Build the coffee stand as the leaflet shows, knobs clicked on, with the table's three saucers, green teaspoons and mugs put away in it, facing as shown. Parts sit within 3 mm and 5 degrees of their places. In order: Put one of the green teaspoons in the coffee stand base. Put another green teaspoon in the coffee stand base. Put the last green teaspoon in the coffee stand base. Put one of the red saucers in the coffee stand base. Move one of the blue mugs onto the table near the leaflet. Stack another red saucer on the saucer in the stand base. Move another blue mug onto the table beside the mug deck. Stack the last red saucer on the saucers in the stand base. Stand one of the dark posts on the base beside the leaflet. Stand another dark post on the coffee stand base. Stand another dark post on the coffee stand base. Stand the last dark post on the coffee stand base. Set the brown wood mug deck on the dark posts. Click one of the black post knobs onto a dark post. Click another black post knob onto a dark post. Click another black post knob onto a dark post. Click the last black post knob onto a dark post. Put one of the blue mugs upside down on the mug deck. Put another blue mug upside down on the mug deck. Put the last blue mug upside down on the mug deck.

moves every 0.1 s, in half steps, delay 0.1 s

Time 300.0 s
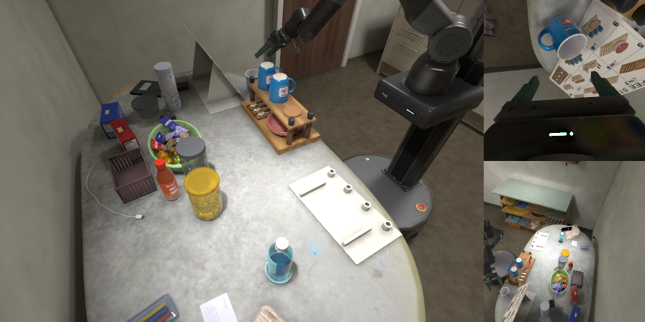C547 R519647556426566511457466416104e599531517

R518514501522446528500
R520526500521448532500
R522538502519450537500
R520548502517452539500
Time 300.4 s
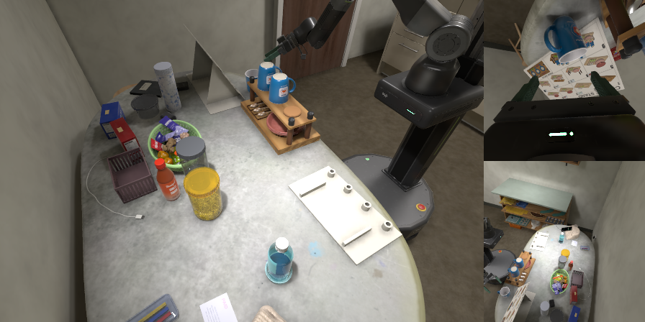C547 R523653556412546488501477403104e599543534

R518556501515454543500
R514560497516460545500
R510560495513466543500
R499554492509474533500
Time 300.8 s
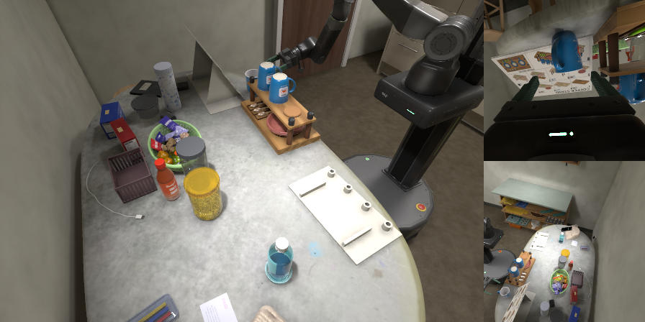C547 R526666556409520464536495407104e598569551

R483540489503488518500
R479524488
hold
hold
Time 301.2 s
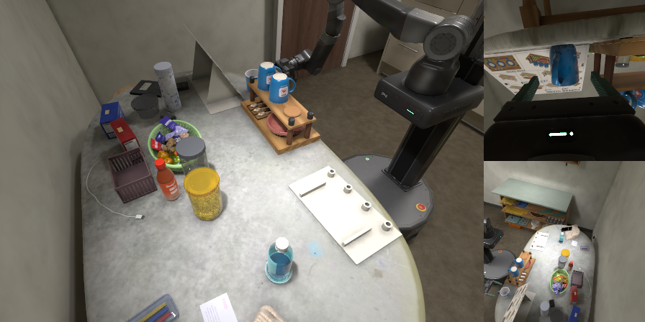C547 R523672554410514459541500409104e596579552

hold
hold
R483500491
R467502485
